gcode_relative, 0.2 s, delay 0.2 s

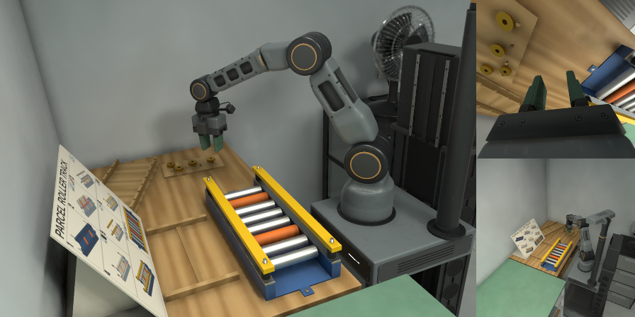R 393 -348 119, -1 1 -100, -64 77 1, 37. Base. Camera 691 813 616, -28 -86 -42, -94 34 -8

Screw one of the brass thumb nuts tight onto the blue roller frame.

G91 G1 X-6.6 Y-42.8 Z-23.9 A0.3 B0.0 C16.0 S37.1
